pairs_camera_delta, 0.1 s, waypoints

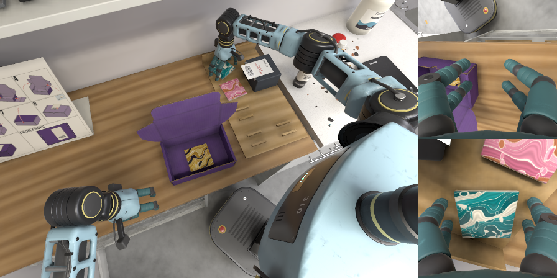R 65 -319 906, -1 39 92, -68 67 -29, 110, tips 19 -63 132, 19 63 131, -19 63 131, -19 -63 132. L -181 182 559, 23 29 93, -92 38 11, 46, tips 18 31 131, 19 -31 131, -19 -31 131, -19 31 131. Base. Camera 1638, 1 -39 -92

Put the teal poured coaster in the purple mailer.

R: position x=+0 y=+3 z=+7 rotation rx=+0.3 ry=-0.2 rz=-0.5 grip=-1 index index_x=+0 index_y=+0 index_z=+0 middle middle_x=+0 middle_y=-1 middle_z=+0 ring ring_x=+0 ring_y=+1 ring_z=+0 | L: position x=+0 y=+1 z=-1 grip=-1 thumb thumb_x=+0 thumb_y=-1 thumb_z=+0 index index_x=+0 index_y=+0 index_z=+0 middle middle_x=+0 middle_y=-1 middle_z=+0 ring ring_x=+0 ring_y=+0 ring_z=+0 | base forward=+0 left=+0 turn_left=+0.0
